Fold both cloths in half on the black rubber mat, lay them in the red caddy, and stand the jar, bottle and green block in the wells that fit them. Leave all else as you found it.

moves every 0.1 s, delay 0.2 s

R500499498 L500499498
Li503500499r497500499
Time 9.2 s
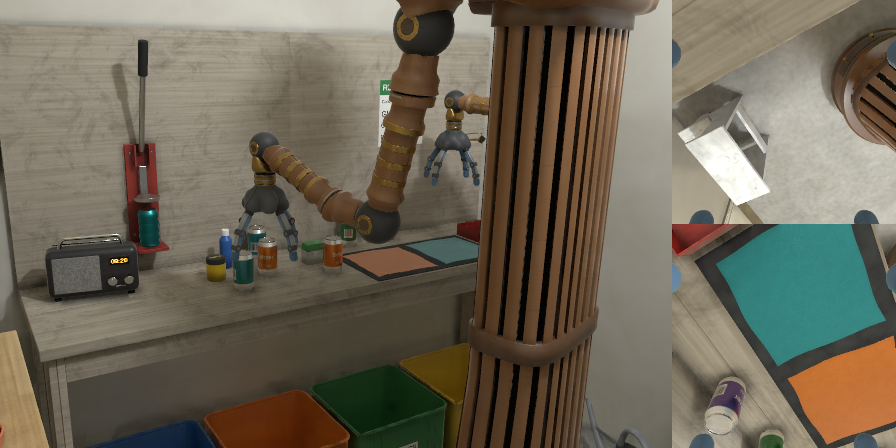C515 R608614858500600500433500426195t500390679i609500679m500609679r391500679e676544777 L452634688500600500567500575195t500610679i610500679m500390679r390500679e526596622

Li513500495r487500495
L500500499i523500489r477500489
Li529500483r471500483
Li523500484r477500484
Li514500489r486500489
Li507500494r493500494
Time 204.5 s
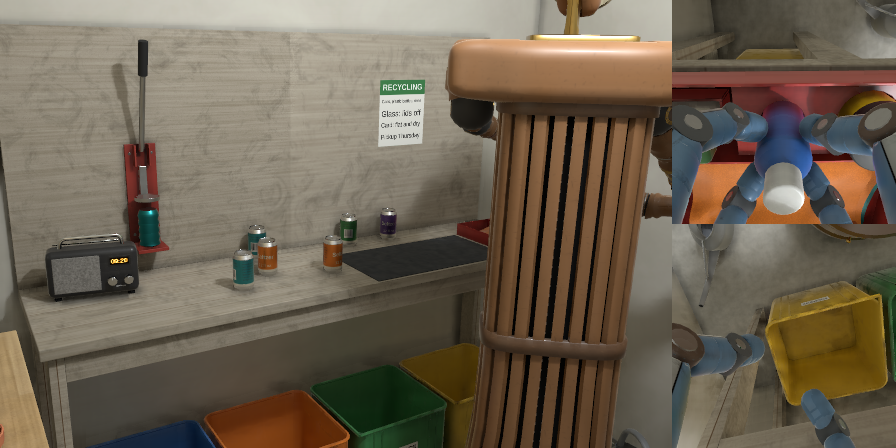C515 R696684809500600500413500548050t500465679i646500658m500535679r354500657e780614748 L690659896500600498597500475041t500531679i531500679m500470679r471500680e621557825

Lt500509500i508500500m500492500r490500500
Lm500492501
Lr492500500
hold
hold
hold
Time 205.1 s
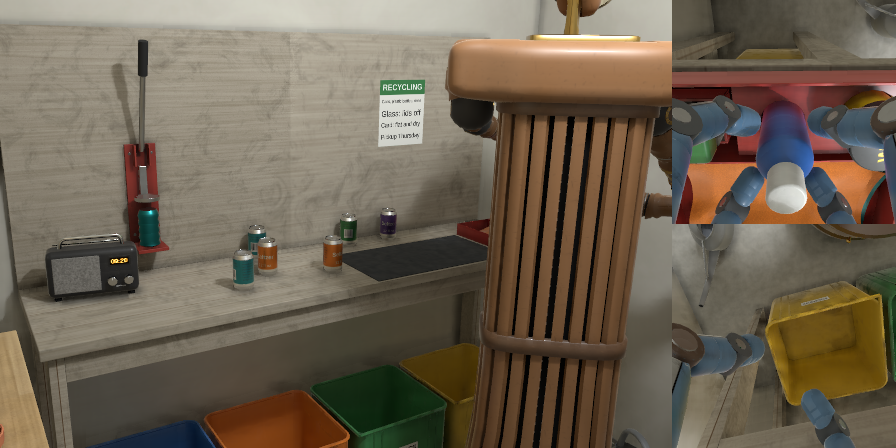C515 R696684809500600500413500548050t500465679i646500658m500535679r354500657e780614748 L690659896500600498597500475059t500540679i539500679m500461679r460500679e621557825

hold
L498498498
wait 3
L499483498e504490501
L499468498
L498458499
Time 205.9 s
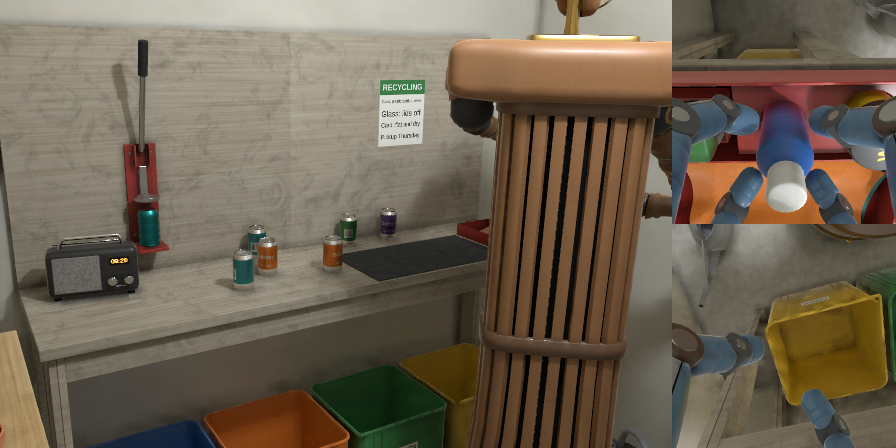C515 R696684809500600500413500548050t500465679i646500658m500535679r354500657e780614748 L690656896500600498597500475059t500540679i540500679m500461679r460500679e620554826

L498456498
L500453495e497476503
L501454489e494472502
Re499500502 L504455480500500500500e489472502
L505458472e487474501
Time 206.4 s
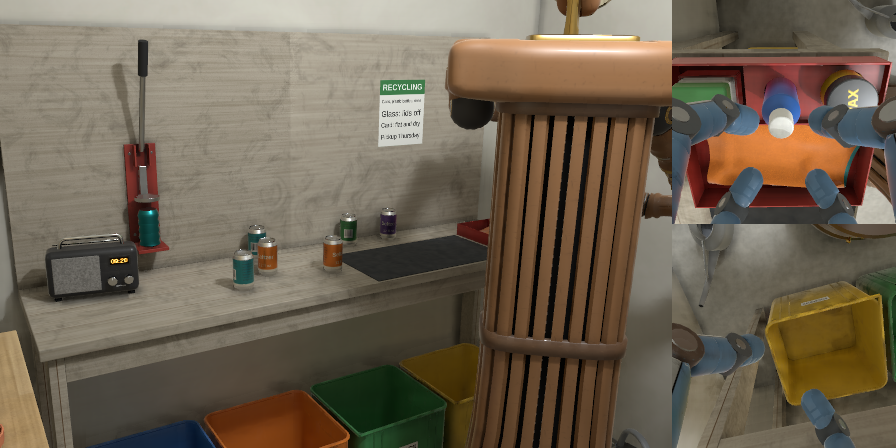C515 R695684809500600500413500548050t500465679i646500658m500535679r354500657e780614748 L691632894500600498597500475059t500540679i540500679m500461679r460500679e613538828

L505466471500500500500e489479500
L504474477e495483499
L502487487e501494499
L500496496
hold
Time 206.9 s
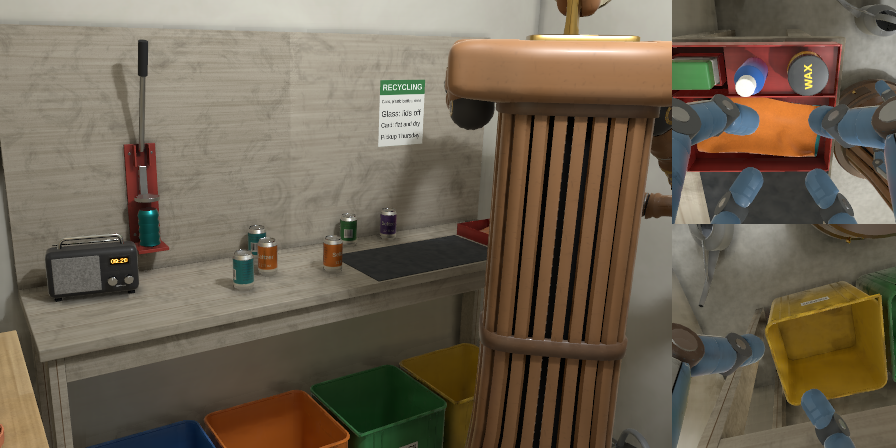C515 R695684809500600500413500548050t500465679i646500658m500535679r354500657e780614748 L694616882500600500597500475059t500540679i540500679m500461679r460500679e606526829

hold
L498499498
hold
hold
hold
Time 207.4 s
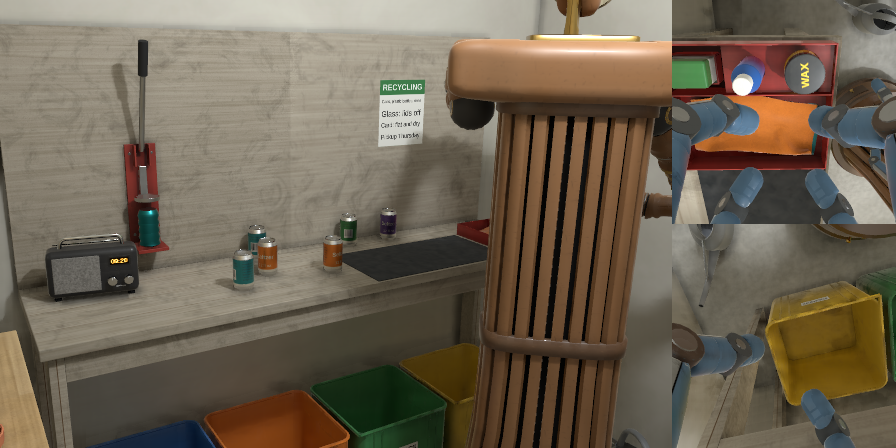C515 R695684809500600500413500548050t500465679i646500658m500535679r354500657e780614748 L694617882500600499597500476059t500540679i540500679m500461679r460500679e606526829

hold
L499499499
hold
hold
hold
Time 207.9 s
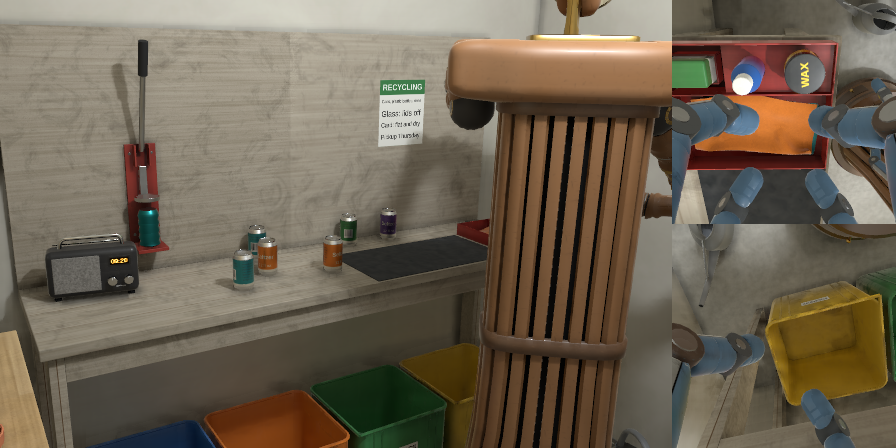C515 R696684809500600500413500548050t500465679i646500658m500535679r354500657e780614748 L694617882500600499597500475059t500540679i540500679m500461679r460500679e606526829

hold
hold
hold
hold
hold
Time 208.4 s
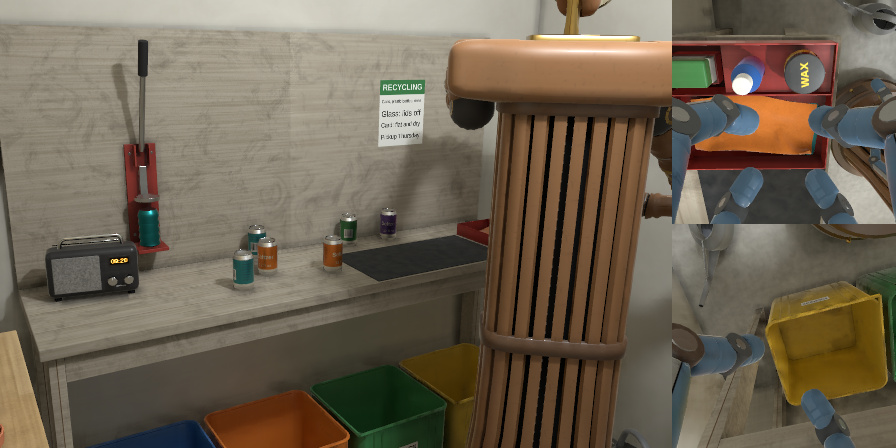C515 R695684809500600500413500548050t500465679i646500658m500535679r354500657e780614748 L694617882500600499597500475059t500540679i540500679m500461679r460500679e606526829

done
